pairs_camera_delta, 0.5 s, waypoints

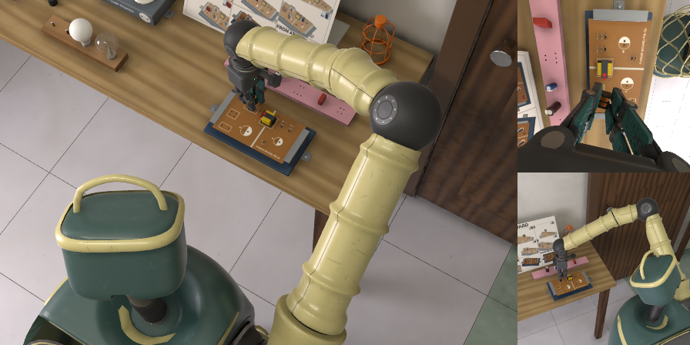R -18 -183 1682, 6 42 91, -73 64 -25, 17. Camera 2360, -5 -41 -91

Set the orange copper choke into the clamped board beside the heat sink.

position x=-50 y=+17 z=+33 rotation rx=-0.9 ry=-7.0 rz=-13.6 grip=-9
